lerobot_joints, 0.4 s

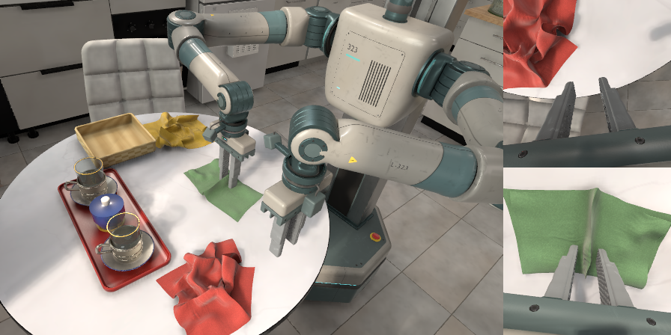R joints 90 28 -96 107 -92 85 -100, 561 -86 752, 0 0 -100, 0 -100 0, 28. L joints 96 34 -88 85 94 -96 -39, 680 209 868, 0 0 -100, -100 0 0, 36. Torso joints 536. Camera 1058 428 1409, -58 -50 -64, -72 69 11
{"right_j1.pos": 89.7, "right_j2.pos": 27.7, "right_j3.pos": -95.6, "right_j4.pos": 107.3, "right_j5.pos": -92.2, "right_j6.pos": 84.6, "right_j7.pos": -100.2, "right_grip.pos": 22, "left_j1.pos": 96.2, "left_j2.pos": 33.8, "left_j3.pos": -88.0, "left_j4.pos": 85.2, "left_j5.pos": 94.4, "left_j6.pos": -95.7, "left_j7.pos": -38.5, "left_grip.pos": 28, "t1.pos": 535.8}

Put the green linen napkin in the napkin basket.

{"right_j1.pos": 89.5, "right_j2.pos": 27.0, "right_j3.pos": -95.4, "right_j4.pos": 103.0, "right_j5.pos": -92.1, "right_j6.pos": 84.6, "right_j7.pos": -103.7, "right_grip.pos": 22, "left_j1.pos": 96.2, "left_j2.pos": 33.8, "left_j3.pos": -88.0, "left_j4.pos": 85.2, "left_j5.pos": 94.4, "left_j6.pos": -95.7, "left_j7.pos": -38.5, "left_grip.pos": 28, "t1.pos": 535.8}
